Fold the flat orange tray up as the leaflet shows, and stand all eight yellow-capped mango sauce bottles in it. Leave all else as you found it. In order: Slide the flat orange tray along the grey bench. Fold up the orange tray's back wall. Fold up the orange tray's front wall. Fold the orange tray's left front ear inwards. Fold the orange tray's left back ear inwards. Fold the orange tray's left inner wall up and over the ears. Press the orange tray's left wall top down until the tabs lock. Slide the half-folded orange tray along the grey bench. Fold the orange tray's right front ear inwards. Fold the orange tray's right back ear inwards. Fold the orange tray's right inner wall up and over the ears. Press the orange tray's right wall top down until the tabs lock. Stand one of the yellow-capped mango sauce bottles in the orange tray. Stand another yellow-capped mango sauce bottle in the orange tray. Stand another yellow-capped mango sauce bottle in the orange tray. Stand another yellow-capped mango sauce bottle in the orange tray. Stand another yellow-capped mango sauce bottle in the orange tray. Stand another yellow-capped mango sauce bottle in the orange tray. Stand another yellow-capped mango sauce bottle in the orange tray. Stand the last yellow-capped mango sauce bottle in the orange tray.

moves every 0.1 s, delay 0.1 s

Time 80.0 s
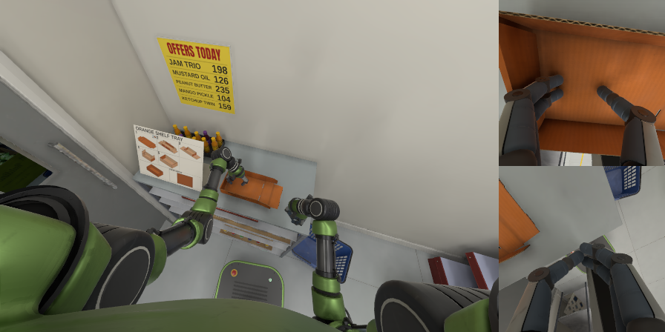C554 R548689310503600498574497433000t500494643i512506646m488506646e553653217 L480708369499600501596502471050t500532645i512465647m488465647e451646289

R499500502t500519490i500484492m500484492 Lt500503502i500498501m500499501
Rt500521487i500482490m500482490 Lt500503502
R499500502t500513493i500488494m500489494 Lt500504502
Rt500505498i500494498m500495498 Li500498501m500499501
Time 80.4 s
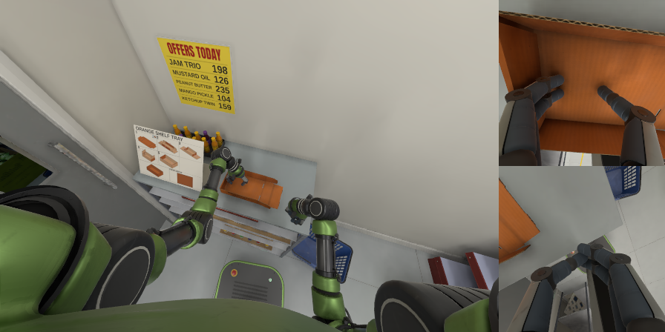C554 R548689311503600498574497433000t500500640i512502644m488502644e553653217 L480708369499600501596501471050t500532645i512466647m488466647e451646289

Rt500499501i500499500m500500501 Lt500504502
Rt500495503i500503502m500503502 Lm500499501
Ri500502501 Lt500505502
R495500502t500489504i500510503m500509503 Lt500505501i500498500
R488501503t500466509i500534508m500531507
R476502505t500436504i500562503m500553505
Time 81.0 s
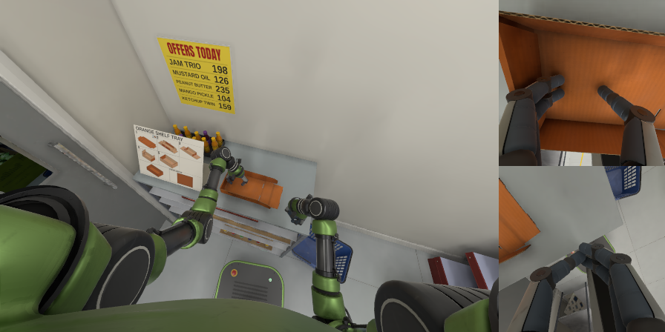C554 R548689311503600498574497433000t500495644i512506647m488506647e553653217 L479707369499600501596501471049t500533646i512466647m488466647e451646289

R466503507500501500500t500437499i500552501m500555500 Lt500505501i500498500m500499500
R462506507t500457494i500539494m500542495
R465511507500502500500i500520493m500524493 Lt500505501i500499500
R474520505t500495497 Lt500506502
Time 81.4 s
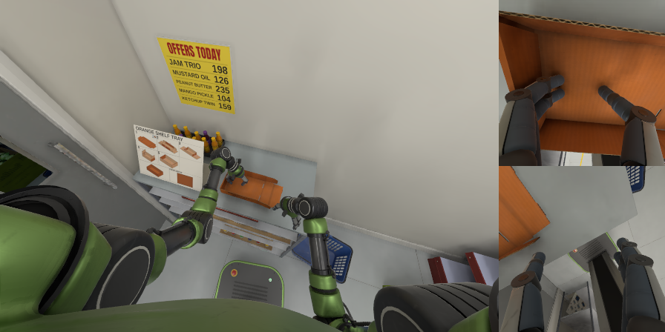C554 R538690312503600498574496433119t500429648i512564651m488564651e555653218 L479708369499600501596501471050t500533645i512466647m488467647e451646289

R485529504t500499499i500505497 Lm500499501
R493534502500500501500
R499534502
R503528507
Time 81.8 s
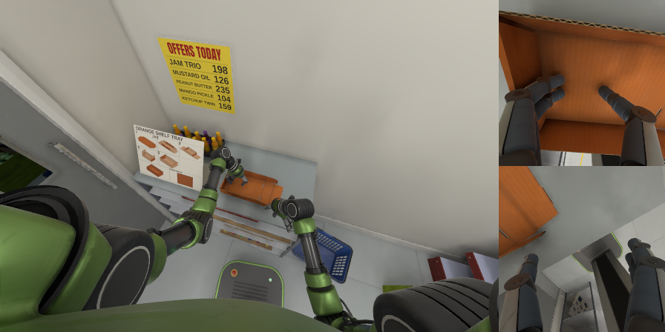C554 R531698314503600498573496432126t500424645i512575647m488574647e557653219 L479708369500600501596501471050t500534645i512466647m488467647e451646289

R507519514t500501500i500499500
R509511523m500499500 Li500500501
R510505531
R506502536 Lt500506502
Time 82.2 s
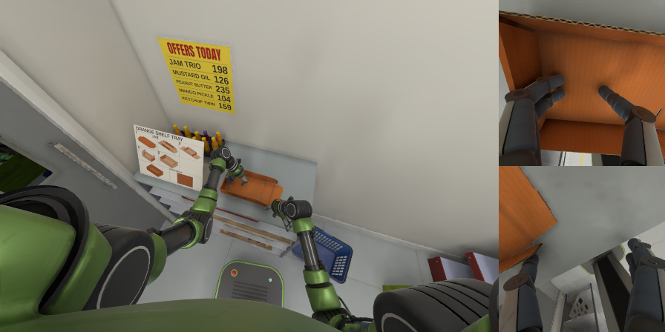C554 R533706318502600498573497432126t500425646i512574647m488574647e556654222 L479708369500600501596501471050t500534645i512466647m488467647e451646289

R498500539
R488500537
R479500533
R471500525 Lt500507501
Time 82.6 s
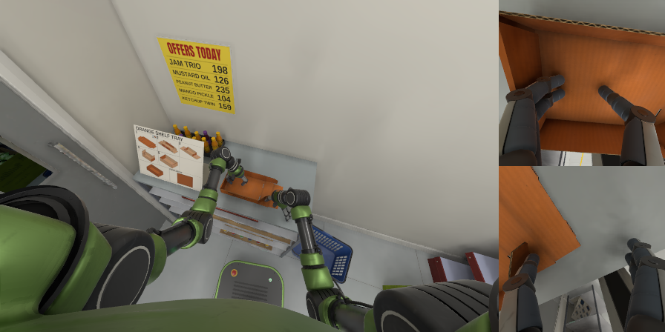C554 R533706330502600497573496432126t500425646i512574647m488573647e554654234 L479707369500600501596501471050t500534646i512466647m488467647e451646289

R465500516 Li500500499
R465500507
R468500499 Lm500498500
R474500494t500499500
